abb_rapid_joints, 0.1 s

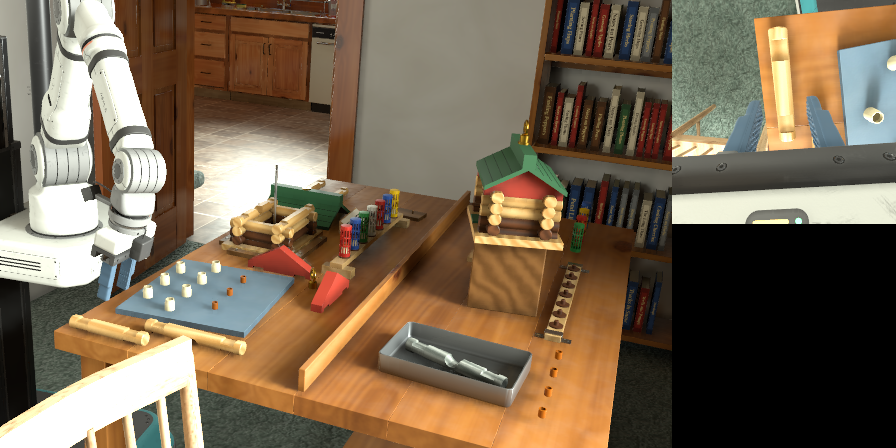R joints 44 29 105 -10 58 -30, 376 -352 96, -25 4 -97, 14 99 1, 44. Torso joints 417. Base. Camera 1019 -1492 654, -21 93 -32, 97 24 6
MoveAbsJ [44.1,29.0,105.2,-9.9,58.4,-30.2], vmax, fine, tool0;
g_MoveTo 43.5;
Set_torso [416.6];
Set_base [0.0,0.0,0.0];

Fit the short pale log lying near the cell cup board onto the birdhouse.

MoveAbsJ [43.8,32.7,106.4,-11.2,53.5,-28.9], vmax, fine, tool0;
Set_base [0.1,0.0,0.0];
